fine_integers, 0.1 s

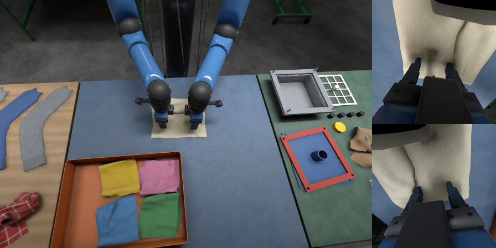R 427 -53 14, -2 0 -100, 100 0 -2, 63. L 428 83 13, -1 0 -100, -100 1 1, 63. Base. Camera 738 10 704, -39 5 -92, 0 100 6
42708,-5276,1379,-22171,-22066,171,6259,42803,8339,1334,22087,-22316,-118,6334,0,0,0

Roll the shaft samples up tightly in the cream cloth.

42355,-5324,1152,-22142,-22029,256,6310,42393,8375,1008,22018,-22247,-293,6318,-10,-2,-1
